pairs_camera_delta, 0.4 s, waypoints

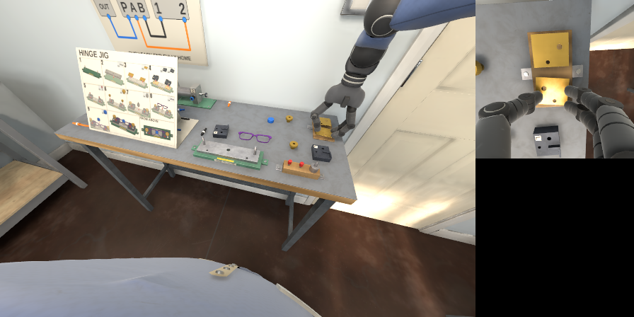R 352 -115 624, 0 66 75, 93 28 -25, 38, tips 0 -33 176, 15 27 178, -15 29 177. Base. Camera 426, 0 -66 -75

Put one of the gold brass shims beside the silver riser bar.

position x=+0 y=-12 z=-13 rotation rx=-0.1 ry=-0.1 rz=+0.1 grip=-15 thumb thumb_x=+0 thumb_y=+6 thumb_z=-2 index index_x=+0 index_y=-6 index_z=-1 middle middle_x=+0 middle_y=-1 middle_z=+0 | base forward=+0 left=+0 turn_left=+0.0
